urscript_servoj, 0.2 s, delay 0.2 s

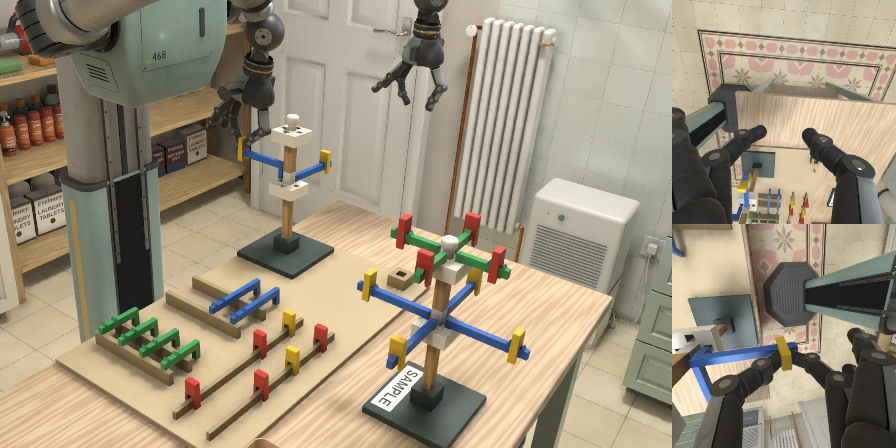R joints 117 0 -100 123 -63 27 35, 267 51 244, -18 -4 -98, -98 -1 18, 4, tips 0 -10 142, 23 78 145, 0 12 145, -23 77 145. L joints 144 56 -144 107 -77 25 -49, 478 403 295, -1 -1 -100, 100 1 -1, 41, tips 0 30 145, 23 -103 129, 0 -28 147, -23 -102 130. Torso joints 825. Base. Camera 1214 -1026 795, -49 74 -46, 82 57 6
servoj([2.0460, 0.0058, -1.7402, 2.1553, -1.0945, 0.4733, 0.6117]) # right
rq_move(247) # right
set_thumb([0.000, -0.010, 0.142]) # right
set_index([0.023, 0.078, 0.145]) # right
set_middle([0.000, 0.012, 0.145]) # right
set_ring([-0.023, 0.077, 0.145]) # right
servoj([2.5208, 0.9810, -2.5074, 1.8752, -1.3504, 0.4298, -0.8606]) # left
rq_move(173) # left
set_thumb([0.000, 0.030, 0.145]) # left
set_index([0.023, -0.103, 0.129]) # left
set_middle([0.000, -0.028, 0.147]) # left
set_ring([-0.023, -0.102, 0.130]) # left
set_torso([0.825])
set_base([0.000, 0.000, 0.0000])

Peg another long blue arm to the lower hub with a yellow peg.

servoj([2.0370, -0.0007, -1.7493, 2.1483, -1.0933, 0.4743, 0.6010]) # right
rq_move(255) # right
set_thumb([0.000, 0.027, 0.115]) # right
set_middle([0.000, -0.043, 0.091]) # right
rq_move(174) # left
set_index([0.023, -0.104, 0.128]) # left
set_ring([-0.023, -0.103, 0.129]) # left
set_base([0.000, 0.000, 0.0002])
